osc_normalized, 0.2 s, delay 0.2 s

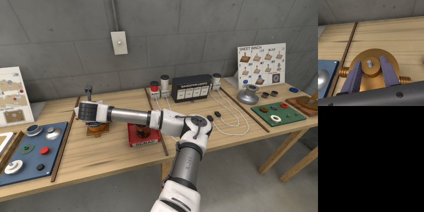R 851 126 133, 82 16 -55, 20 -98 0, 35. Base. Head -18 39. Camera 251 -26 575, 74 -23 -63, -30 -95 0

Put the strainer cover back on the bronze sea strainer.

[-0.007, 0.002, 0.008, 0.000, 0.000, 0.000, 0.17, 0.000, 0.000, 0.000, 0.000, 0.000]
